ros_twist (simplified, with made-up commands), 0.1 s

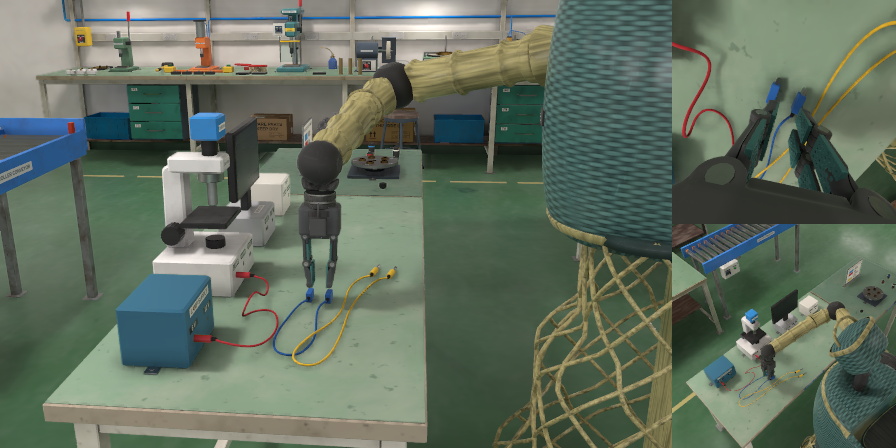R 612 76 64, -1 8 -100, -99 -16 -1, 25. Base. Camera 264 1351 598, 23 -92 -31, -97 -24 -1

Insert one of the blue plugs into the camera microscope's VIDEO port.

twist: {linear: {x: -0.006, y: 0.019, z: -0.025}, angular: {x: -0.14, y: 0.81, z: -0.19}}
gripper: {position: 0.025}
cmd_vel: {linear: {x: 0.000, y: 0.000}, angular: {z: 0.00}}
